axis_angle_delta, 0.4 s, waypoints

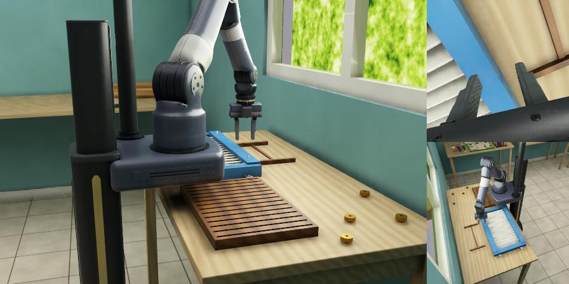R 368 324 68, 0 0 -100, 98 -19 0, 46. Base. Camera -185 -1174 448, 27 93 -24, 96 -28 0

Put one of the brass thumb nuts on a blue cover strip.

position: 6.8 -14.7 0.4; rotation: 0.01 -0.01 -1.00 27.4
base: 0.0 0.0 0.0
